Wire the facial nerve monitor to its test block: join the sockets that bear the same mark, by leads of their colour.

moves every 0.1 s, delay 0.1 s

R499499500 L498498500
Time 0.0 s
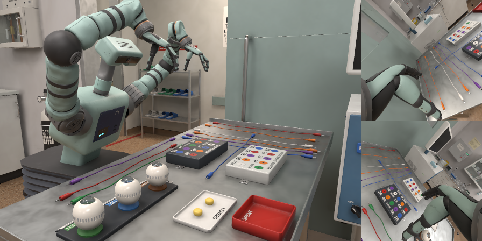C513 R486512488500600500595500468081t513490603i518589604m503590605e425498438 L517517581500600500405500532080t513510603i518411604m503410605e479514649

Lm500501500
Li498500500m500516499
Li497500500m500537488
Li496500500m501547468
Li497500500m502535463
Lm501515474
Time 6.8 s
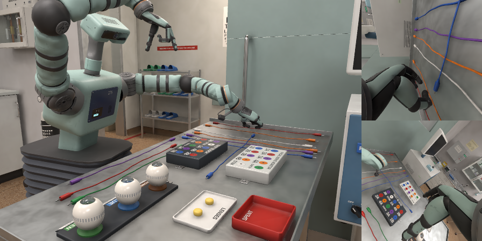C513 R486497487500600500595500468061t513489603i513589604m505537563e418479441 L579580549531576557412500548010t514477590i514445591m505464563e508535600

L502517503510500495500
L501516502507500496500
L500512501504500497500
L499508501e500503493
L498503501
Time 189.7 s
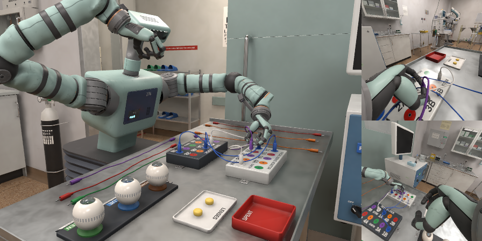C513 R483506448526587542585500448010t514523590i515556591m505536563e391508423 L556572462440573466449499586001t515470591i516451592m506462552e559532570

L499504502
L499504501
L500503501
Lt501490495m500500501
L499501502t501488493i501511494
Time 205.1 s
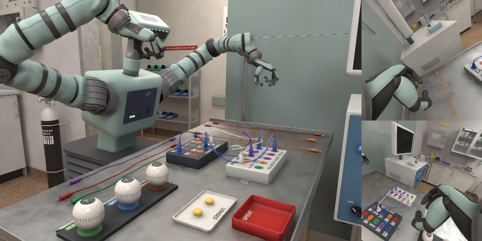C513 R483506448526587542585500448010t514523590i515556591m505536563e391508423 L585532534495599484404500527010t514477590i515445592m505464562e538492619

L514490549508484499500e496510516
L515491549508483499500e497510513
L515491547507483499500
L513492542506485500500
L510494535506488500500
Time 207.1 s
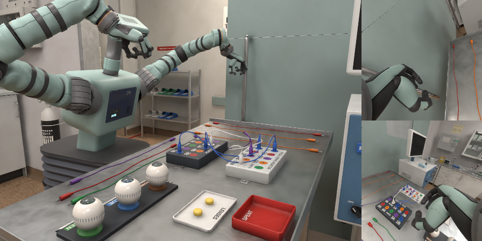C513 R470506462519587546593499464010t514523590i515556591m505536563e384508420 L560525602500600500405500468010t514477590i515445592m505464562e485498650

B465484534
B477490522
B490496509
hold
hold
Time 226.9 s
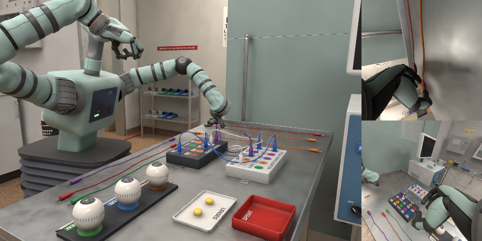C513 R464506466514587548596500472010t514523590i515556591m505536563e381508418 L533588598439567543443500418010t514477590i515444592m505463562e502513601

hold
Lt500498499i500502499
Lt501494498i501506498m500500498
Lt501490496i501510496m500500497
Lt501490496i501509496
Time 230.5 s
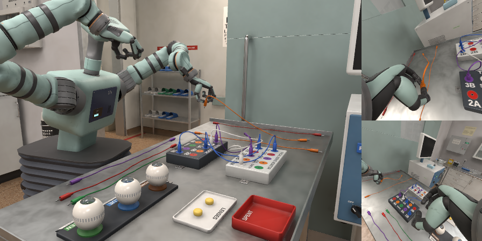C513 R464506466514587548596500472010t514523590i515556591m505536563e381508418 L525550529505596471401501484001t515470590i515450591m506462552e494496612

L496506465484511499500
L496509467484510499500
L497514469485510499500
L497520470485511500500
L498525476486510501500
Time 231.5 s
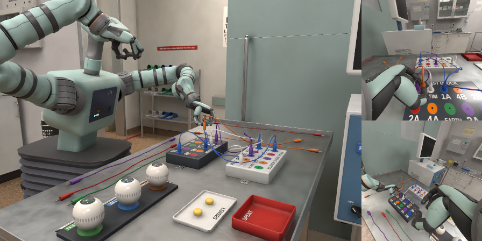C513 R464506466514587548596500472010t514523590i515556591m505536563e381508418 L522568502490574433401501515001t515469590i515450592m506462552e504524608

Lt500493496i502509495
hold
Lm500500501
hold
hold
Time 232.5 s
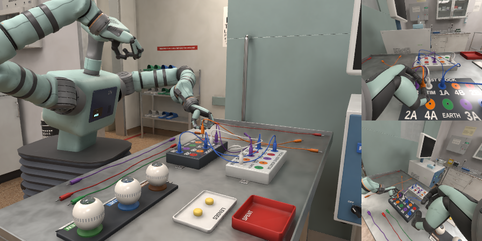C513 R464506466514587548596500472010t514523590i515556591m505536563e381508418 L519570500492576435401502515001t515470590i516450592m506462553e505525605

L491506498
L495506500501500499500e501502496
L498506501e501502497
L499504501e501505499
L499504501e500504498
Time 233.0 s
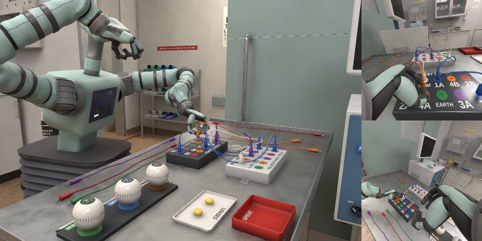C513 R464506466514587548596500472010t514523590i515556591m505536563e382508418 L517574499493577437401504515001t515470590i516450591m506462553e505526603

L499504501t501490495i502510494
Lt501488494i502512493
Lt501487493i501513492
Lt502485491i501515491
Lt502482489i504517488
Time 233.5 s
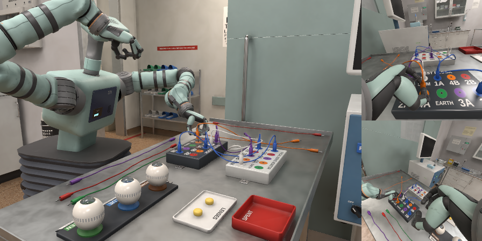C513 R464506466514587548596500472010t514523590i515556591m505536563e381508418 L516575499493577437401504516001t515470590i515450591m506462553e505527603

hold
L499497501t502484490i504516489
L499494501t501488494i502512493
L500494501500500501500t501492496i502509495m500500499
L502496499500500502500
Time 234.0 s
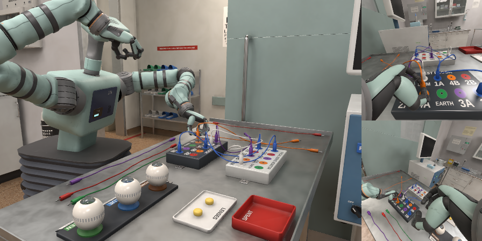C513 R464506466514587548596500472010t514523590i515556591m505536563e381508418 L517574499493577437401503516000t514469590i520451592m506462553e505526603

L503500498500500502500
L501503499
L500502501
L499501502t501491495m500500501
Lt501489494i501511493
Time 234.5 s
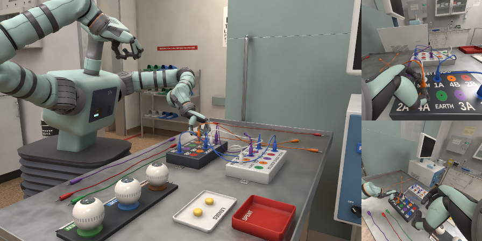C513 R464506466514587548596500472010t514523590i515556591m505536563e381508418 L518575498491577437401501516001t515470590i516451592m506462552e505527602

Lt502487493i502512492
Lt502485492i503514491
Lt501487493i503513492
Lt500491496i502509495m500500499
L500496501t500490495i502510494
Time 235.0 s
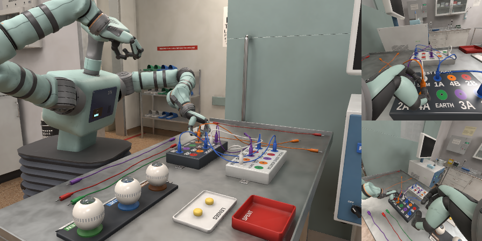C513 R464506466514587548596500472010t514523590i515556591m505536563e381508418 L517575498491577437401501516001t516470590i515451591m506462553e505527602

L499495501t500492496i502508495
L497496500
L496498500m500500501
L496501501
L498503501
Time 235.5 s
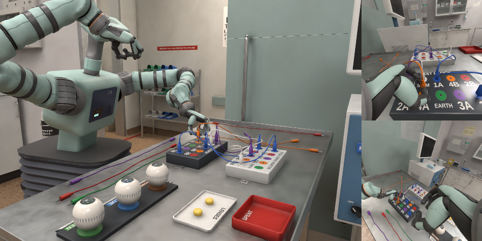C513 R464506466514587548596500472010t514523590i515556591m505536563e381508418 L517574498491577437401501515001t515470590i516451591m506462552e505527602

hold
L499501501t501490495i501510494
Lt501488494i501511494
Lt501486492i502513492
Lt501484491i503515491
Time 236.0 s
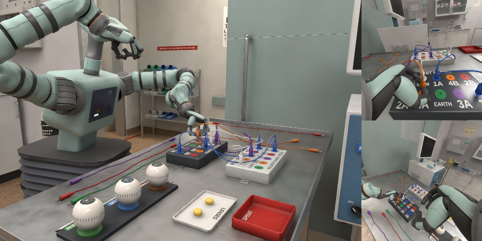C513 R464506466514587548596500472010t514523590i515556591m505536563e381508418 L517575498491577437401501515001t516470590i515451591m506462553e505527602

Lt502482489i504517489
L498498501
L499497501
L501497502t501484490i503515490
L502497504501500499500t500488493i502512493m500500499
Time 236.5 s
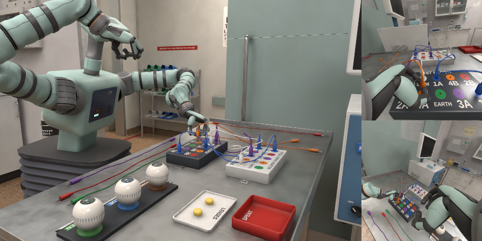C513 R464506466514587548596500472010t514523590i515556591m505536563e381508418 L517575498491577437401501516001t516470590i515451591m506462553e505527602

L502500504t500492496i502508496
L500502502500500500500i499508495
L499502501
Lt502490495i500510494m500500501
Lt502488494i502512493
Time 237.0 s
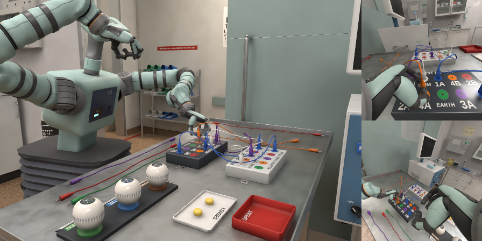C513 R464506466514587548596500472010t514523590i515556591m505536563e381508418 L517575499491578438401502516001t515470590i515450591m506462552e505527603

Lt501492496i501508495
Lt501490495i500510494
L500500501t501488494i500511493
L500502501t501491496i502508496
Lt500490495i501508495
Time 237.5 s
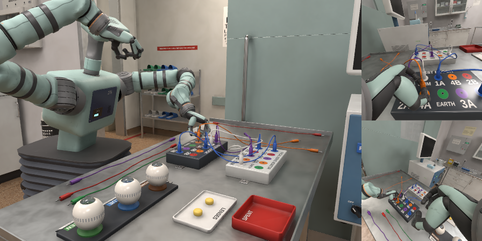C513 R464506466514587548596500472010t514523590i515556591m505536563e381508418 L517576499491578438401501516001t516470590i517451591m506462553e505527603

Lt501488494i500510494
Lt501487493i501512493
Lt501485491i503513492
L499500501t502483489i503515490
Lt503477484i503520484
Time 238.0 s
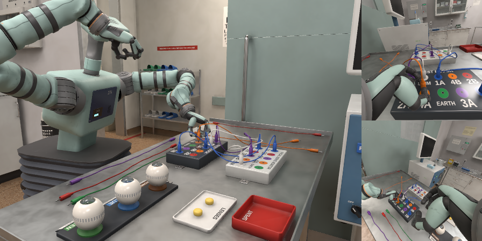C513 R464506466514587548596500472010t514523590i515556591m505536563e381508418 L517576499491578438401501516001t516470590i516451591m506462553e505528603

L498502500t503476483i505521484
L497502500
Lt502476482
hold
hold
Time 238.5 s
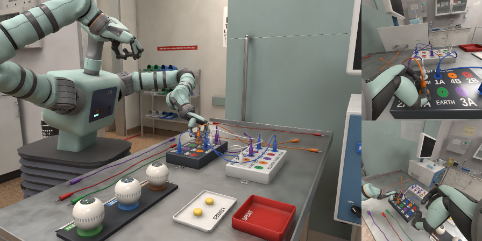C513 R464506466514587548596500472010t514523590i515556591m505536563e381508418 L517577499491578438401502515001t516470591i515451591m506462553e505528602

hold
L498501500
L498502500
L498504500
L498505500
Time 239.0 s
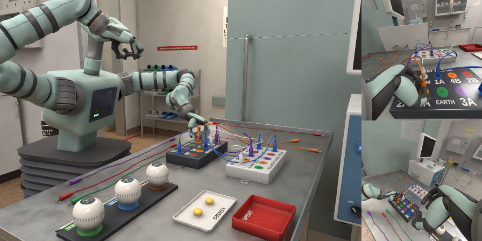C513 R464506466514587548596500472010t514523590i515556591m505536563e381508418 L517577499492578438401502515001t516470591i515451591m506462553e505529602

L498506500
L498508500
L498509500
L498509500
L498505500
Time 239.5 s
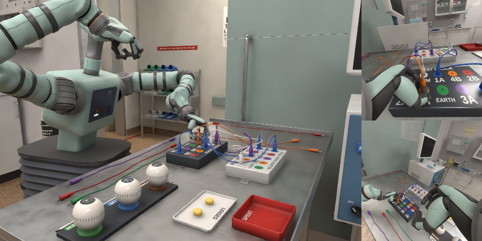C513 R464506466514587548596500472010t514523590i515556591m505536563e381508418 L517579499492578438401502515001t517470590i515451591m506462553e505531602

hold
hold
hold
L499499501t501483489i504517489
Lt500494497i501507497
Lt500501500i500500501
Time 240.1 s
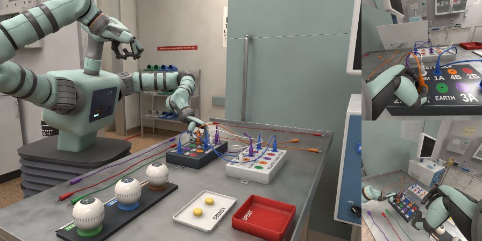C513 R464506466514587548596500472010t514523590i515556591m505536563e381508418 L517580499491578438401502516000t516468589i515451591m506462553e505531602

L499499501t500501500i500499500
Lt500502500i500499500
Lt500502500i500498500
Lt500503500i500497500
Lt500503500i500497499
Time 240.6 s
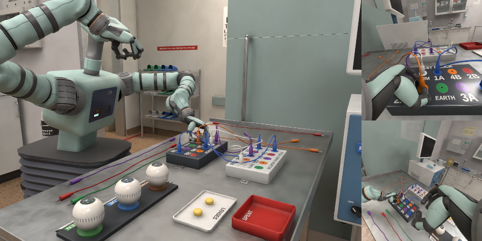C513 R464506466514587548596500472010t514523590i515556591m505536563e381508418 L517580499491578438401501516004t517472590i515448592m506462553e505531602

L499497501501500500500i500499499m500500501e500495497
L500494501507500499500t499502500m500501504e499484490
L500490501513500498500t499501501i500500501m500502506e498475484
L500487500516500498500m500501506
L500488500516500498500t499501501m500500505
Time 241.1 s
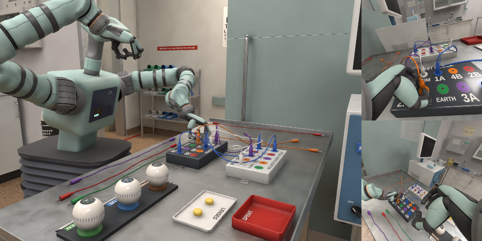C513 R464506466514587548596500472010t514523590i515556591m505536563e381508418 L517577499493589454401501516007t516474590i515446592m506464559e504521596

L501488501516500498500
L500488501517500498500m500500502
L499491501516500498500
L499495500516500497500
L499497500516500497500
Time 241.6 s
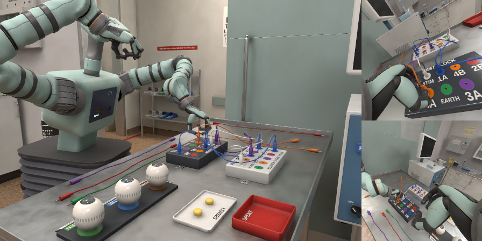C513 R464506466514587548596500472010t514523590i515556591m505536563e382508418 L518574499497598480401500516007t515475591i515446592m506464562e500511585

L499497501515499498500
L499498501510499499500
hold
hold
Lt500497500i500503500
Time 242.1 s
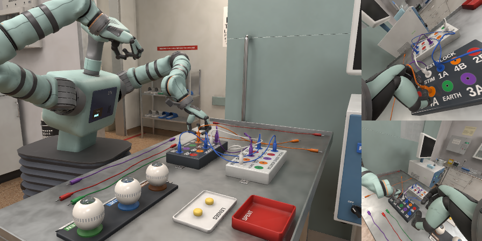C513 R464506466514587548596500472010t514523590i515556591m505536563e382508418 L517573500499600495401500515007t515475591i515446592m506464562e498508578

L500498501t499495500i500505500
Li500505500
Li501505500
Lt500503500i500505500
Lt500502499i500501499
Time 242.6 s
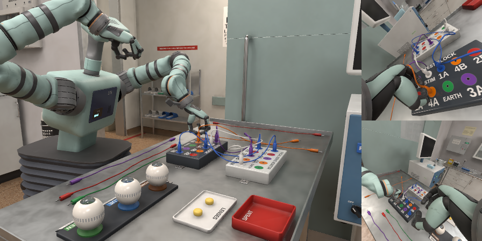C513 R464506466514587548596500472010t514523590i515556591m505536563e382508418 L518573500499600495401500515001t514472591i515452592m506464562e498508578

Lt501496498i501504498
Li501504498m500500499
Lt501495498m500500498
Lt501494498i501505498
Lt501493497i501506497m500500498
Li501507497
hold
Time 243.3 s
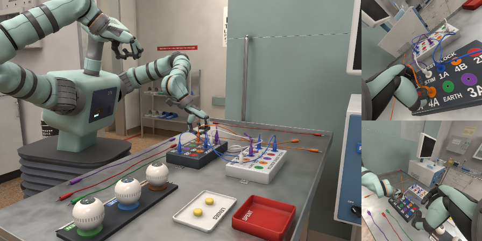C513 R464506466514587548596500472010t514523590i515556591m505536563e382508418 L518573500499600495401500515001t515472591i516453592m506463559e498508578

Lt501491496i501508496m500500499
hold
Lt501490495i501509495
hold
Lt501488494i502510494m500500499
hold
Lt502487493i502512493
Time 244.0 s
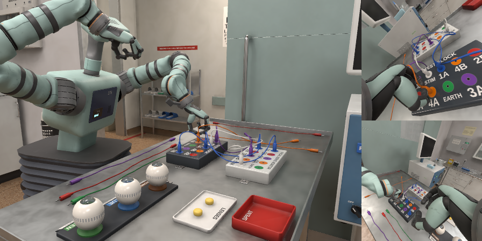C513 R464506466514587548596500472010t514523590i515556591m505536563e382508418 L518573500499600495401500515001t514472591i517453592m506463558e498508578

hold
hold
Lt502486492i501513491m500500499
hold
Lt502484492i502514491
hold
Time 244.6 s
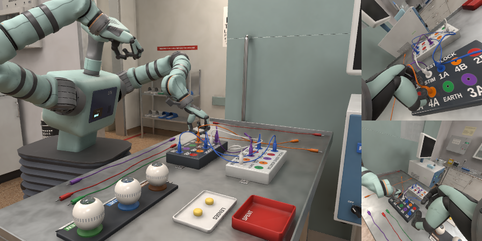C513 R464506466514587548596500472010t514523590i515556591m505536563e382508418 L518573500499600495401500515001t514472591i516453592m506463557e498508578

Lt503483491i503515490
Lt503482490i503516489m500499499
hold
Lt504481489i504517488
L499501501
L499502500t504480488i504518487
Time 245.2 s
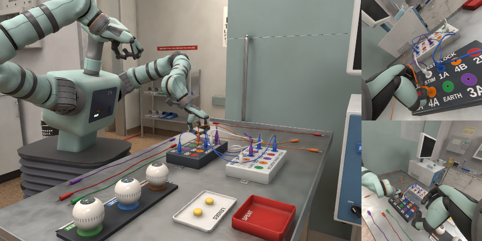C513 R464506466514587548596500472010t514523590i515556591m505536563e382508418 L518573500499600495401500515001t514472591i516453592m506462556e498508578

L500504500
L500505501t504479487i505519486m500500499
L500507501
L500509501t504478486i505520485
L499510501
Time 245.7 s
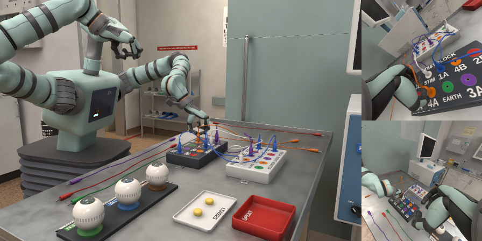C513 R464506466514587548596500472010t514523590i515556591m505536563e382508418 L518574500499600495401500515001t514472591i515453592m506463555e498509578

L499510501
L499510501t504477485i505521484m500500499
L499512500
L499514500t504476484i505522483
L501500500500500500500
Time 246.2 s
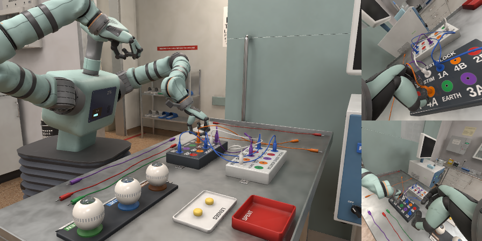C513 R463506467514587548596500472010t514523590i515556591m505536563e382508418 L518575500500600494401501515002t514472590i516453591m506463554e498510578

L500499500
Lt504474482i505523481m500500499
hold
Lt505473481i506523479
hold
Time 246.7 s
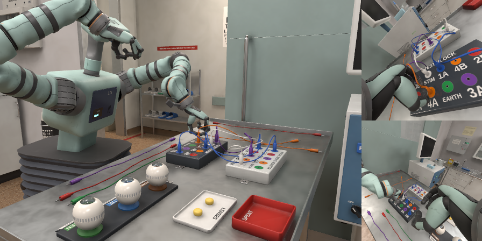C513 R464506466514587548596500472010t514523590i515556591m505536563e382508418 L518574500500600494401501515001t514472591i516453593m506463553e498509578

Lt505474481i506523479
L498500501t503480488i504517487m500500502
L498499501t502494496i501503495m500500505
Lt501503500i499493499m500502507
L499498501t501504500i499492499m499501507
L500496503499501501500t501505500i499492501
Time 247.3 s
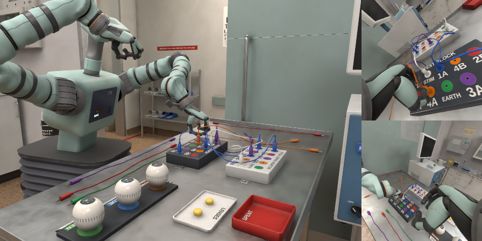C513 R464506466514587548596500472010t514523590i515556591m505536563e382508418 L518574500500600495401500515004t515473591i515448591m506464560e498509578

L500495505497501501500t500503500i500497501m500500502
L500493508494500501500t500501500m500499501
L501489511492500501500i500501500
L501485513490500501500
L501482514488500502500t500501500i500499500
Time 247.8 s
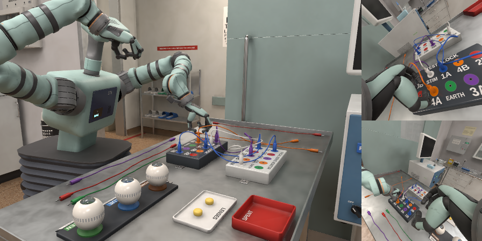C513 R464506466514587548596500472010t514523590i515556591m505536563e382508418 L518570503498599485401500516009t515476591i515445592m505463562e500508588

L501479514487500502500
L501477513487500502500
L501479510488500502500
L501483508491500501500
L500487506494500501500
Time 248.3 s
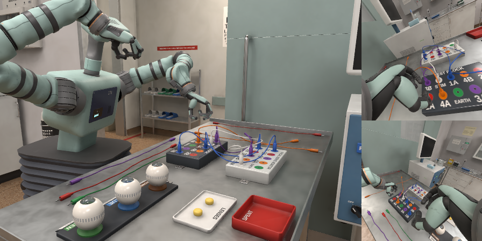C513 R464506466514587548596500472010t514523590i515556591m505536563e381508418 L519560508494592462401501516010t515477591i515444592m505463562e500507603

L499490504495500501500
hold
hold
hold
hold
B501501499
